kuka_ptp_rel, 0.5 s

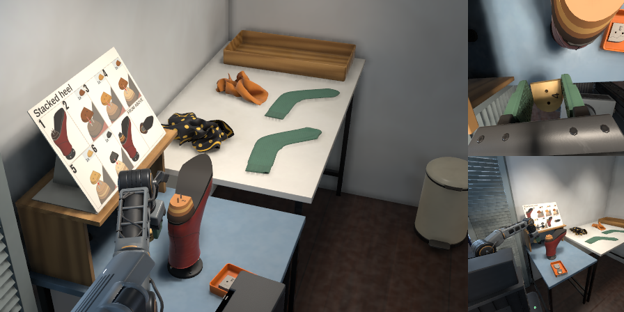R joints 60 -15 100 -3 75 20, 226 -309 216, 12 -33 -94, -98 -18 -6, 44. Torso joints 169. Base. Camera -441 653 1159, 35 -77 -53, -91 -41 1

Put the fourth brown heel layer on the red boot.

PTP_REL {A1 5.29, A2 15.21, A3 -29.85, A4 5.08, A5 20.12, A6 -1.95}
GRIP(34.1)
